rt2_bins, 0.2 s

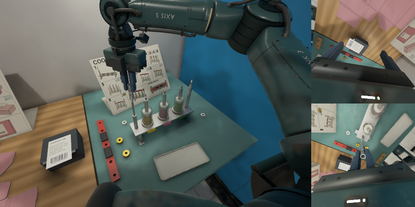R 472 -62 274, -1 0 -100, -67 -75 0, 15. L 431 340 296, 0 0 -100, 88 48 0, 110. Base. Head -19 41. Camera 109 -27 512, 71 -24 -66, -33 -95 0

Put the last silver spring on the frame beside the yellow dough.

0 127 128 115 128 128 128 232 128 128 128 128 128 128 0 128 128 128 128 128
